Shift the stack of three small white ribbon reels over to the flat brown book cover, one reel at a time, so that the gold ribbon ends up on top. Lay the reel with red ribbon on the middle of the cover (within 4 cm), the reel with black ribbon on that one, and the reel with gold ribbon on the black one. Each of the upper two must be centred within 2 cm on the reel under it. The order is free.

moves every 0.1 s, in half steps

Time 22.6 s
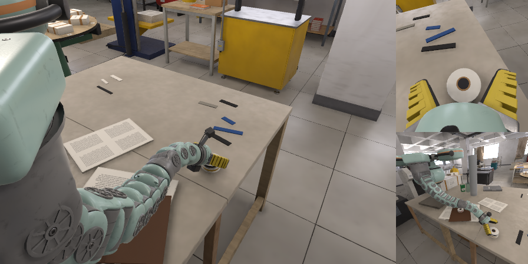C536 R513655422552558563577499436087e472617351

R504532505501500502460
R501516502
hold
R501500502500500500460
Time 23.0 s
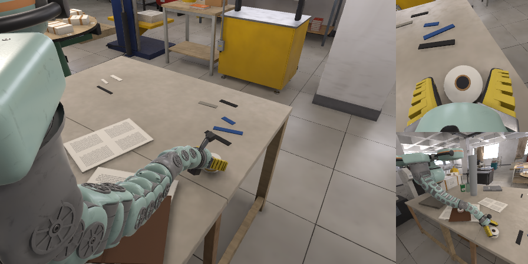C536 R514660422551558563577500437075e473616353

R501500502500500500460
R500500500500500500460
R499500498500500500460
R500500500500500500490
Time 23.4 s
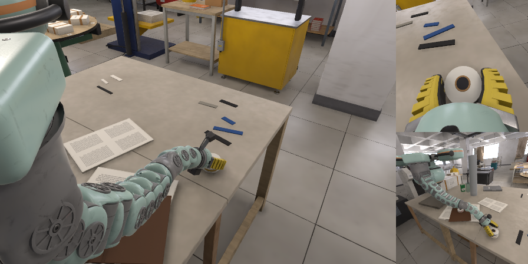C536 R514660422551558563577500437061e473616353

R500500500500500500490
R500500500500500500490
R500502500500500500490
R500502500500500500490
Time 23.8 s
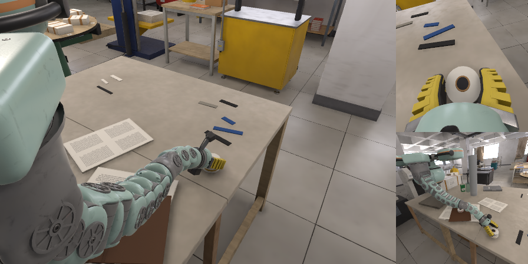C536 R514660422552558563577500436058e473616353

R500500500498500501490
hold
R500500500500500500490
R500492500500500500490
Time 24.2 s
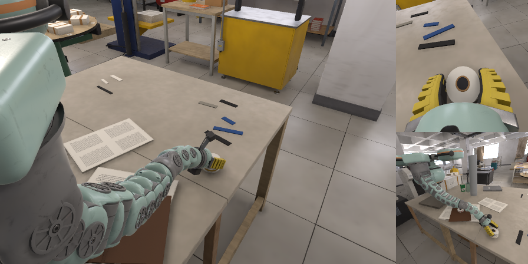C536 R514659422551558563577500436056e473616353

R499472498500500500490
R492454494
R479446484
R466448469499504498500
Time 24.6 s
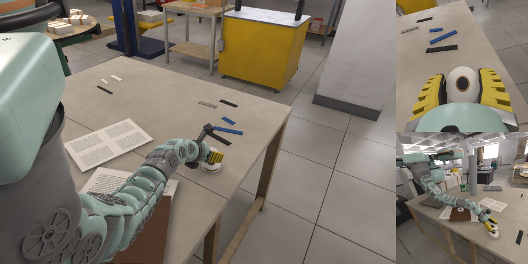C536 R511649420551558563577501437055e470617350

R450458456499506498500e432510469
R436474447500508500500e419514464
R430490439500510500500
R424498436499510498500
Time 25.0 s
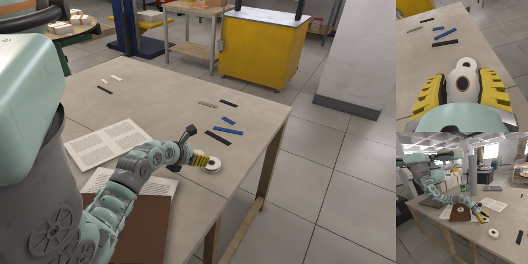C536 R497644408554558561574501433055e454620341

R423500434499510498500
R420504434497510500500
R420504434497510500500
R423502434500512500500
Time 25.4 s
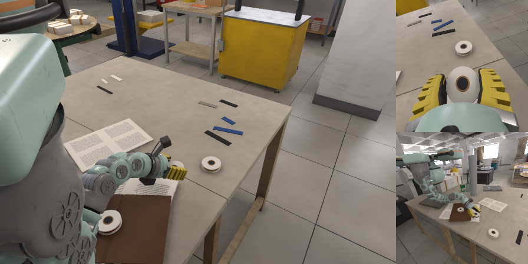C536 R480644393558559556569500428055e438622328

R422504433500512500500e434500435
R422502433499510498500e440496436
R420504434499510498500
R420502434500510500500
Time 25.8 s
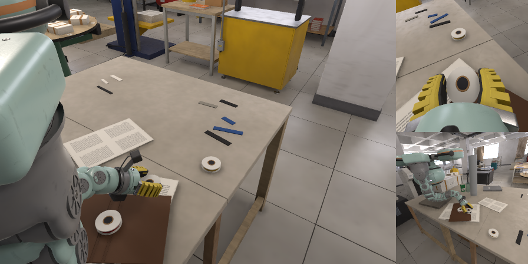C536 R466644380562558553565500424055e425622314

R420504434500508500500
R422508433497508500500e464496439
R423510434499508498500e465494443
R427514439499508498500
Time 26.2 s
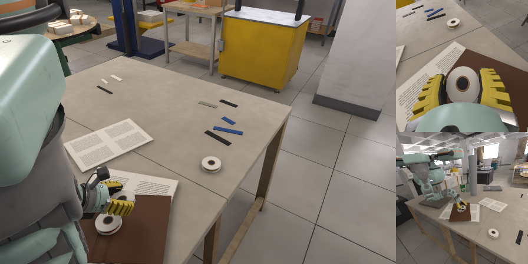C536 R450645366564558549561500420055e418621300

R441514453
R461514467
R479508481
R489506491
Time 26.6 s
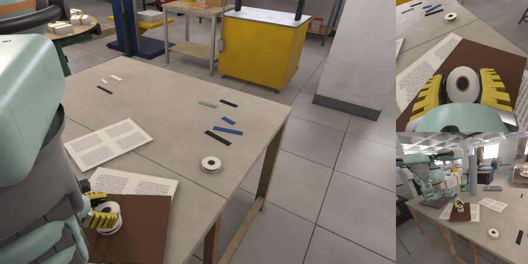C536 R440647358566558548559500419055e416622294

R495502497
hold
hold
hold
R501516502
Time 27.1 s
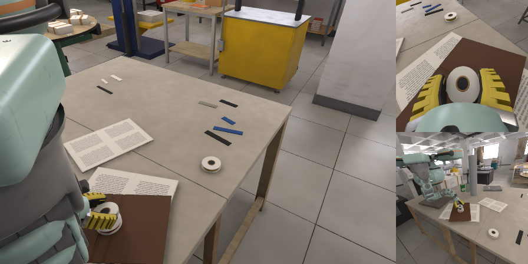C536 R440648358566558548559500419055e416622294

R500530503
R501530502
R501522502500500503532
R501512502
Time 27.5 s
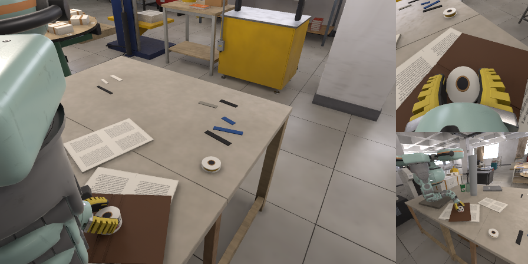C536 R440653358566558548559500419055e417624294

R498504501500500500500
hold
hold
hold
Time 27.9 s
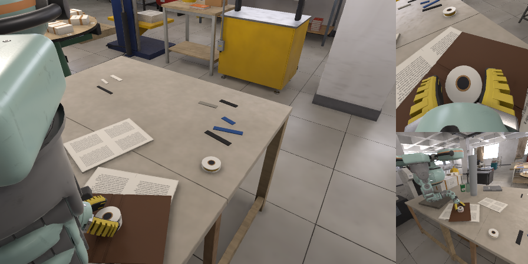C536 R440654359566558548559500419073e417624294

hold
hold
hold
hold
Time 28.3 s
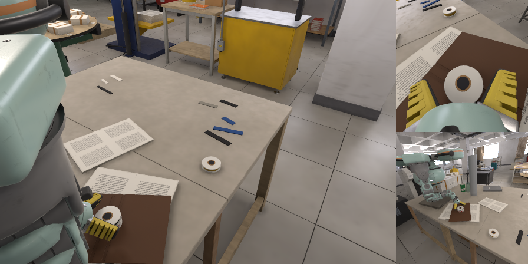C536 R440654358566558548559500419087e417624294

R503482500
R511462507
R531456527500498500500
R553462544500496500500
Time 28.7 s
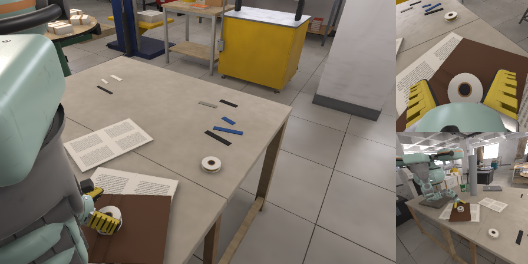C536 R443648361565558548559500420087e417622296

R569474557500492500500
R577484563502492499500
R580492566502490499500
R580498566502490499500
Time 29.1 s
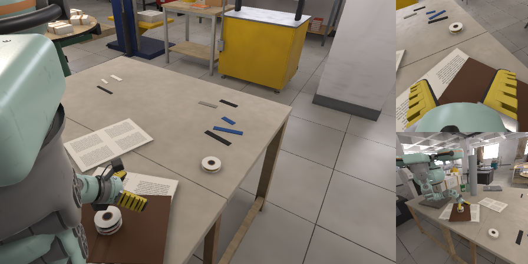C536 R459644374563559551564500423087e421621307

R581498567502488499500
R581498567502488499500
R580498566503488500500
R578498567503488500500e556496565
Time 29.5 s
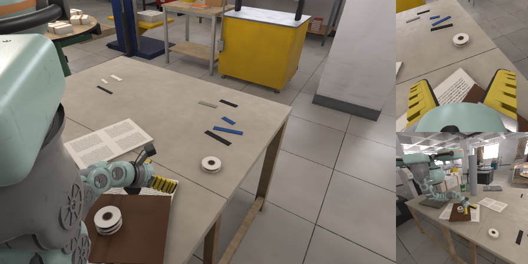C536 R476644389559558556569500428087e431622322

R578498567500488500500
R578498567500488500500
R578502567501488502500
R579510564501490502500
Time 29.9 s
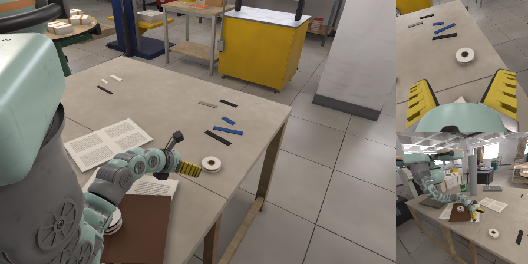C536 R492644403555558560574499433087e446621336

R575518560500492500500
R568524555501492502500
R551526541
R535522525
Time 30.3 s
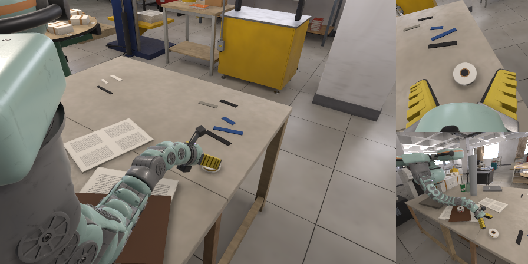C536 R507649415552558563577500436087e463619345

R516518513
R508510506
hold
hold
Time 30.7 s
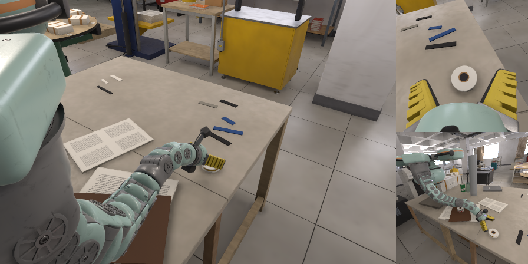C536 R509651417551558563577500437087e466619347

hold
R509516513
R518532527
R521540527499500498500
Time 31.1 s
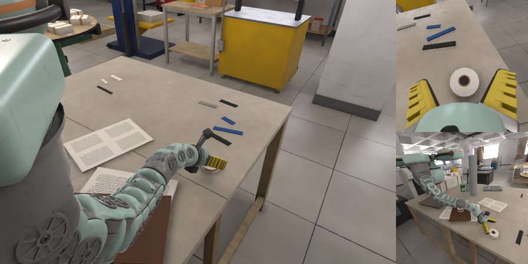C536 R512656421552558563577500437087e470618349

R513544521500498500460
R508542512500498500460
R506536508500500500460
R502522506
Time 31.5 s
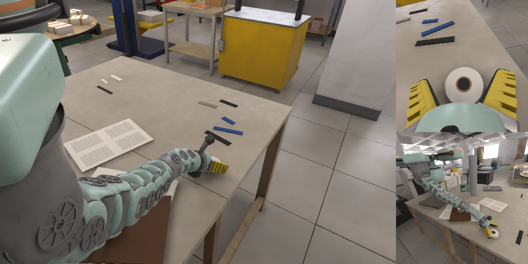C536 R514663423552558563578499437086e474615355

R500510503
R499506498500500503460
R500500500500500503460
R500500500498500501460
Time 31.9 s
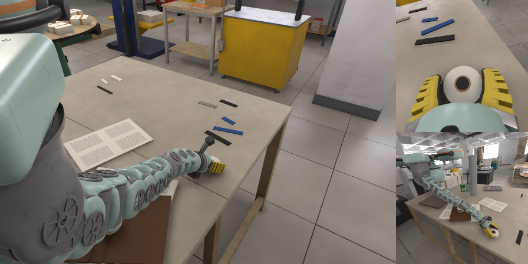C536 R514664423551558563578501437063e474613357

R503500500500500500490
R500500500500500500490
R500500500500500500490
R500500500500500500490
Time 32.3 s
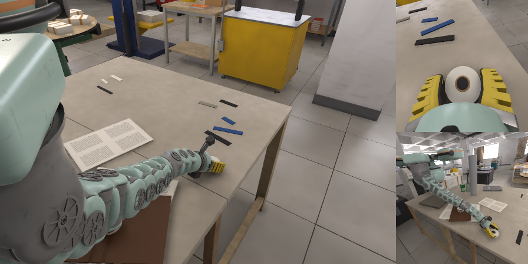C536 R514664423551558563578501437059e474613357

R500500500500500500490
R500500500500500500490
R502490499499500498500
R500476497499500498490
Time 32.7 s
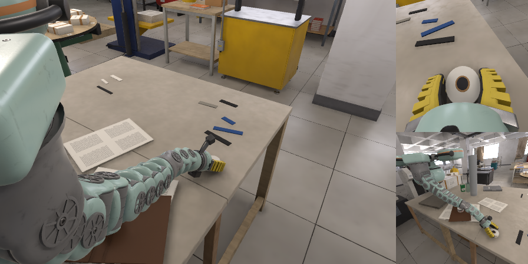C536 R514663423551558563577500437057e474614356

R496464495500500500490
R491448492500502500490e486504475
R486440486
R476434478502504499500
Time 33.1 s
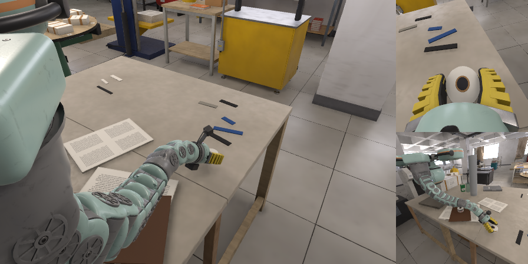C536 R511651421551559563577500436055e471616351

R458446463500506500500e431496475
R442458447499508498500e407494469
R434472438500510500500
R424488433499510498500
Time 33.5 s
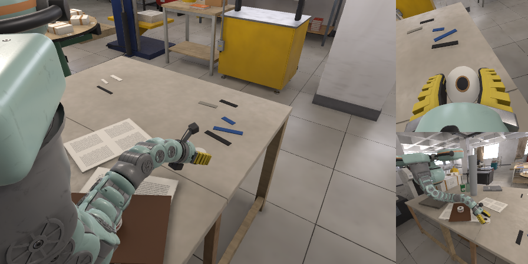C536 R498643410554558561574501433055e453615344

R420494431499512498500
R419496430499512498500
R420496431499512498500
R419498430499510498500
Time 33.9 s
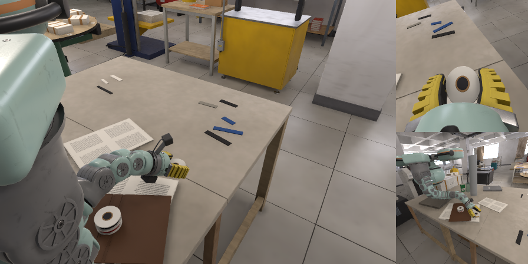C536 R481642394558558557569501428055e433616331

R418498431499510498500
R418500431497512500500
R419496433499512498500
R419496433499510498500
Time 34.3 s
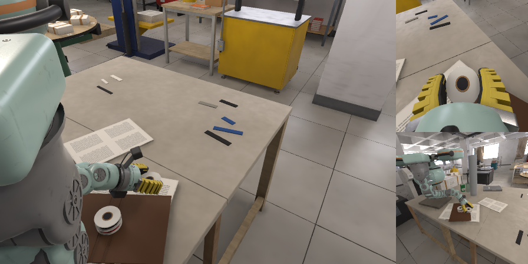C536 R464641379562559552564500423055e420615315

R419498433500508500500
R419502430500508500500
R420504431499508498500
R427506439499506498500e479498444
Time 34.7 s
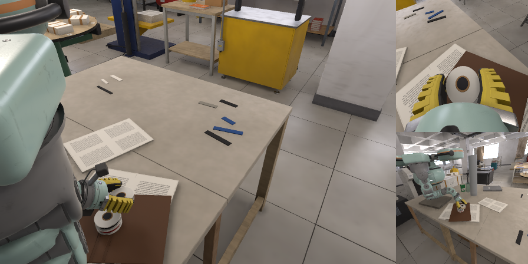C536 R448641364565558549560500420055e414616300

R443510454499504498500e481492459
R461510467e487494472
R479506484
R489502493
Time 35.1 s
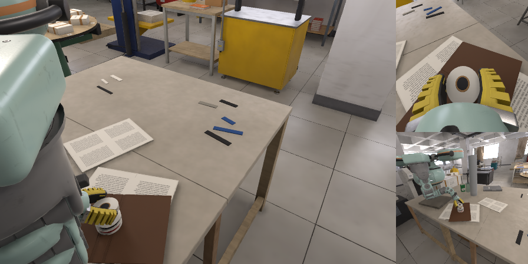C536 R441643358566558548559500419055e412615293

hold
R499500498
hold
hold
R500516500
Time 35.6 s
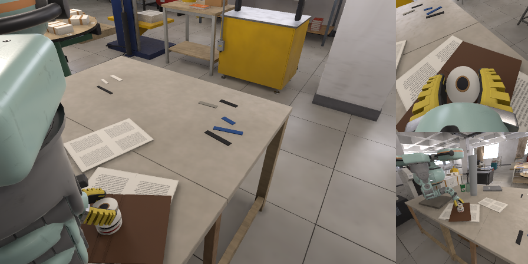C536 R440643358566558548559500419055e412615293

R501532502
R501532502
R500522503501500502532
R500512503
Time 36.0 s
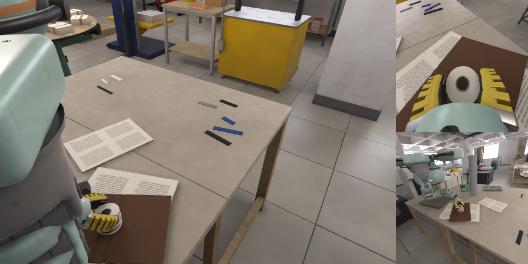C536 R440649358566558548559500419055e413619293

hold
hold
R500500500
hold
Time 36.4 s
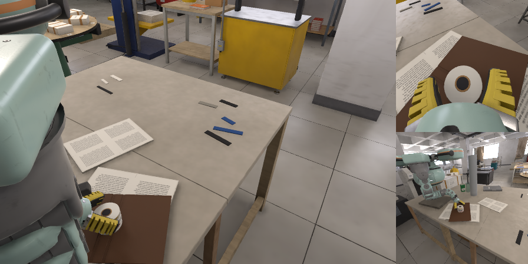C536 R440650358566558548559500419076e413619293

hold
hold
hold
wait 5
R500496500
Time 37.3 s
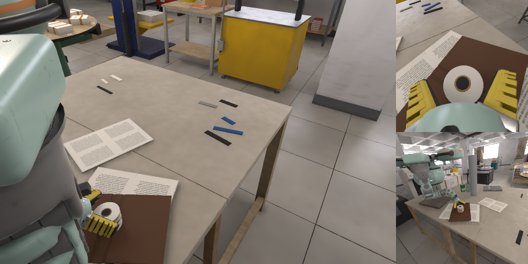C536 R440650358565558548559500419087e413619293

R500484500e500484500
R500468500e500468500
R501456502e500458500
R502450499e498454501
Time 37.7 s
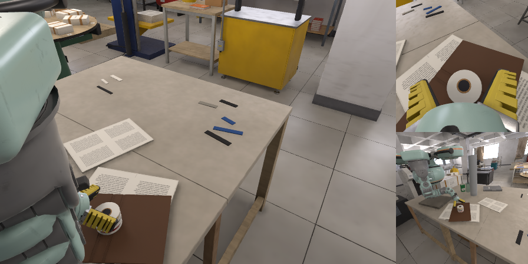C536 R440643358565558548559500419087e413613293

R500450500e498454501
R500454500e498456501
R500460500e500460500
R500462500e501462502
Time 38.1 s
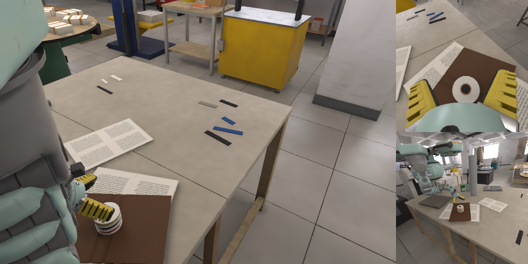C536 R440634358565558548559500419087e413603293

R500460500e501460502
R500460500e500458500
R502468499e503462500
R502482499e503478500
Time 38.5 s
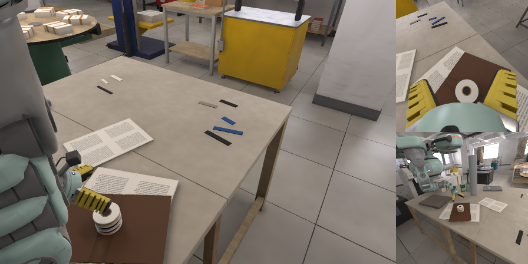C536 R440625358565558548559500419087e413595293

hold
R498500501
hold
hold
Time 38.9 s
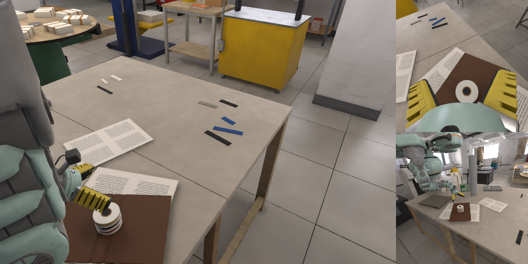C536 R440625358565558548559500419087e413594293

hold
hold
hold
hold
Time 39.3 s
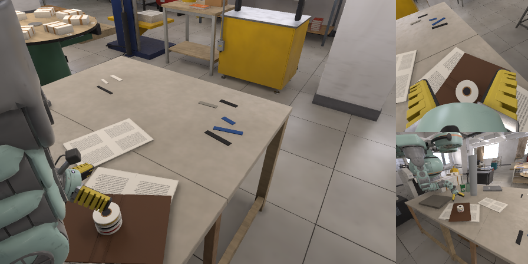C536 R440625358565558548559500419087e413594293

hold
hold
hold
hold
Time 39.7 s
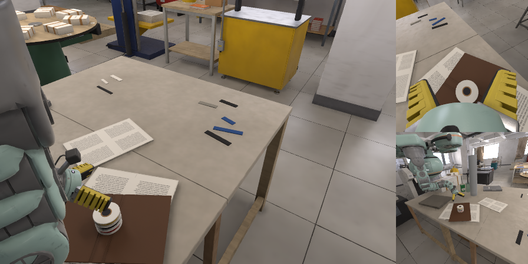C536 R440625358565558548559500419087e413594293

done
